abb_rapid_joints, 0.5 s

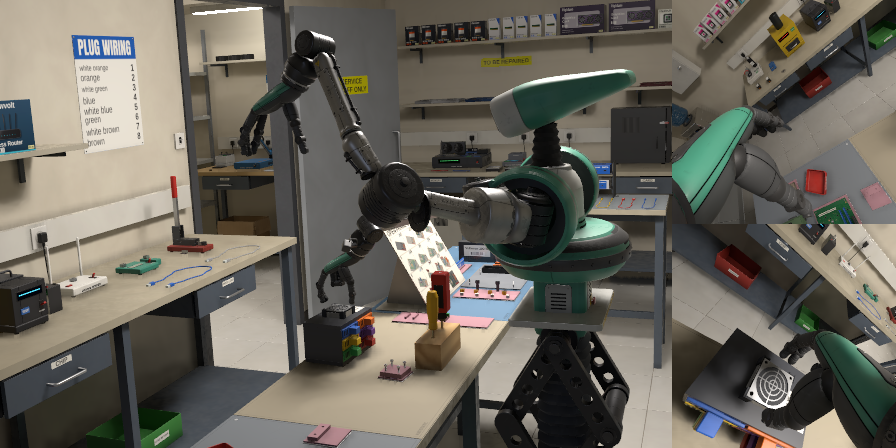R joints 76 43 -87 86 48 -60 59, 598 -192 163, -1 -1 -100, 100 -10 -1, 70, tips 15 4 124, 24 89 125, 7 89 125, -10 40 66, -22 39 59. L joints 105 48 -45 78 68 -113 19, 482 331 624, 0 0 -100, -100 1 0, 96, tips 15 12 123, 21 -106 124, 4 -106 125, -13 -107 122, -28 -104 102. Torso joints 406. Base. Camera -283 1816 763, 39 -90 -18, -92 -39 -6
T_ROB_R: MoveAbsJ [75.7,42.7,-87.5,85.6,48.4,-60.2,59.5], vmax, fine, tool0;
T_ROB_R: g_MoveTo 69.9;
T_ROB_R: Set_thumb [15.0,4.3,124.4];
T_ROB_R: Set_index [23.9,89.4,125.3];
T_ROB_R: Set_middle [6.6,89.1,125.3];
T_ROB_R: Set_ring [-9.6,40.4,65.5];
T_ROB_R: Set_little [-21.6,39.3,59.3];
T_ROB_L: MoveAbsJ [105.3,47.8,-44.8,77.7,68.5,-113.1,19.4], vmax, fine, tool0;
T_ROB_L: g_MoveTo 96.0;
T_ROB_L: Set_thumb [15.1,12.0,123.1];
T_ROB_L: Set_index [21.1,-105.7,124.2];
T_ROB_L: Set_middle [4.0,-106.2,125.3];
T_ROB_L: Set_ring [-12.5,-106.9,121.6];
T_ROB_L: Set_little [-28.1,-104.4,102.2];
Set_torso [405.7];
Set_base [0.0,0.0,0.0];

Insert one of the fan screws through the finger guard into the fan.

T_ROB_R: MoveAbsJ [76.1,44.0,-87.1,90.0,47.8,-62.8,61.6], vmax, fine, tool0;
T_ROB_R: g_MoveTo 56.9;
T_ROB_R: Set_thumb [15.0,12.8,124.3];
T_ROB_R: Set_index [23.9,80.4,125.3];
T_ROB_R: Set_middle [6.6,80.6,125.3];
T_ROB_R: Set_ring [-9.6,40.1,66.1];
T_ROB_R: Set_little [-20.6,39.5,59.6];
T_ROB_L: MoveAbsJ [105.3,47.9,-44.8,77.9,68.5,-113.2,19.4], vmax, fine, tool0;
Set_base [0.0,-0.2,0.0];
